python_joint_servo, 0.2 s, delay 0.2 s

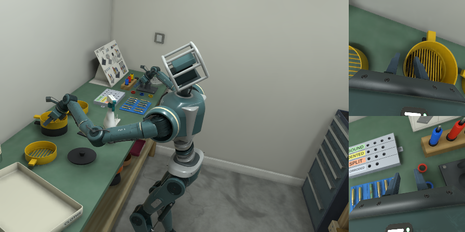R joints 39 57 -9 70 -114 71 -21, 589 -542 100, 66 9 -74, 15 -99 1, 37. L joints 68 27 -52 66 -148 77 46, 708 271 94, 60 19 -78, 30 -95 0, 37. Torso joints 424. Base. Camera -386 1385 988, 27 -85 -46, -91 -38 15
right.servo_j([0.689, 0.986, -0.165, 1.225, -1.986, 1.234, -0.365])
right.gripper.move(0.037)
left.servo_j([1.185, 0.470, -0.916, 1.152, -2.579, 1.345, 0.799])
left.gripper.move(0.037)
torso.move(0.424)
base.move(0.000, 0.000, 0.000)

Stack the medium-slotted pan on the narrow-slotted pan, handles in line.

right.servo_j([0.689, 0.986, -0.165, 1.227, -1.987, 1.235, -0.364])
left.servo_j([1.231, 0.558, -0.885, 1.317, -2.576, 1.526, 0.888])
